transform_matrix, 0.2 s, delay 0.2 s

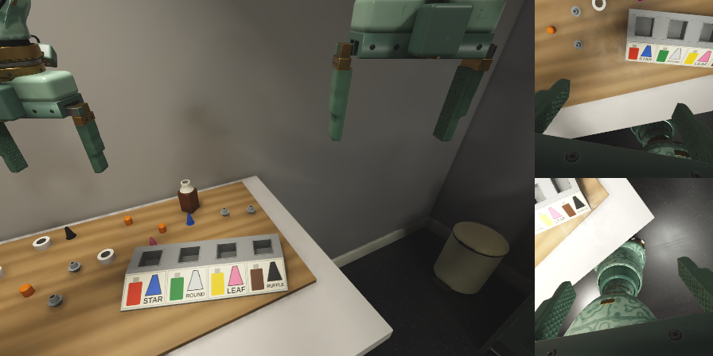R 436 -133 408, 0 0 -100, 0 -100 0, 110. L 485 308 334, -1 0 -100, 0 -100 0, 110. Base. Head 1 32. Camera 166 2 511, 85 1 -53, 1 -100 0
right matrix: 1.000 0.000 -0.003 0.436 0.000 -1.000 -0.001 -0.133 -0.003 0.001 -1.000 0.408; gripper: 0.110
left matrix: 1.000 0.000 -0.006 0.485 0.000 -1.000 0.000 0.308 -0.006 0.000 -1.000 0.334; gripper: 0.110
base: 0.000 0.000 0.000
head: 0.010 0.562

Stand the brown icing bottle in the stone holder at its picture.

right matrix: 1.000 0.000 -0.003 0.435 0.000 -1.000 -0.001 -0.134 -0.003 0.001 -1.000 0.408
left matrix: 1.000 0.000 -0.005 0.485 0.000 -1.000 0.001 0.307 -0.005 -0.001 -1.000 0.335
base: 0.042 0.009 -0.157
